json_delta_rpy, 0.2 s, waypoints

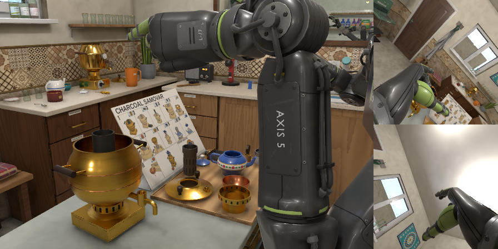R 487 -464 1343, 86 -49 15, 11 46 88, 96, tips 15 -12 123, 24 105 124, 6 106 125, -10 41 66, -21 39 60. L 448 185 1267, 48 -87 -12, -87 -48 4, 72, tips 15 12 123, 15 -106 124, 6 -43 74, -10 -40 67, -21 -39 60. Base. Camera 250 688 1279, 31 -91 -28, -95 -32 0

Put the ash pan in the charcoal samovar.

{"right": {"position": {"x": 3.2, "y": -64.1, "z": -61.8}, "rotation": {"roll": 26.1, "pitch": 0.6, "yaw": -5.5}, "thumb": {"thumb_x": -0.1, "thumb_y": 0.3, "thumb_z": 0.1}, "index": {"index_x": -0.9, "index_y": 0.2, "index_z": -0.1}, "middle": {"middle_x": -0.2, "middle_y": 0.0, "middle_z": 0.0}, "ring": {"ring_x": -0.1, "ring_y": -0.8, "ring_z": 0.1}, "little": {"little_x": 0.6, "little_y": -0.3, "little_z": 0.6}}, "left": {"position": {"x": -0.1, "y": 0.5, "z": -0.1}, "rotation": {"roll": -0.1, "pitch": -0.1, "yaw": 0.0}, "thumb": {"thumb_x": -0.1, "thumb_y": -0.4, "thumb_z": 0.1}, "index": {"index_x": 0.2, "index_y": -0.1, "index_z": 0.4}, "middle": {"middle_x": -0.4, "middle_y": -0.1, "middle_z": 0.7}, "ring": {"ring_x": -0.1, "ring_y": 0.3, "ring_z": 0.4}, "little": {"little_x": -0.4, "little_y": 0.3, "little_z": 0.8}}, "base": {"forward": -0.7, "left": -0.4, "turn_left": 0.0}}
